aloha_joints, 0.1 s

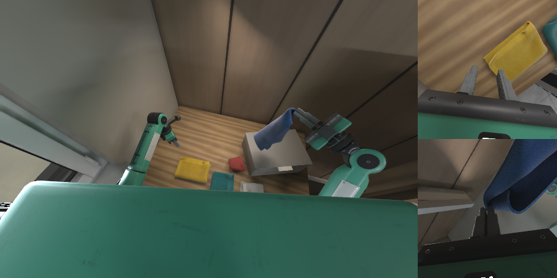R joints -5 7 32 137 86 -70 90, 460 -282 1351, 75 66 5, -42 53 -74, 2. L joints 14 14 -11 92 31 -102 -43, 538 221 978, -3 -26 -97, -84 -51 16, 36. Torso joints 926. Base. Head 3 58. Camera 122 3 1702, 53 3 -85, 5 -100 0
[0.245, 0.239, -0.188, 1.610, 0.548, -1.776, -0.754, 0.33, -0.091, 0.128, 0.558, 2.391, 1.495, -1.219, 1.574, 0.02, 0.926, 0.000, 0.000, 0.000, 0.052, 1.012]

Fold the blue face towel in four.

[0.245, 0.239, -0.187, 1.611, 0.549, -1.777, -0.754, 0.33, -0.028, 0.137, 0.432, 2.385, 1.354, -1.222, 1.648, 0.00, 0.925, 0.000, 0.000, 0.000, 0.050, 1.011]
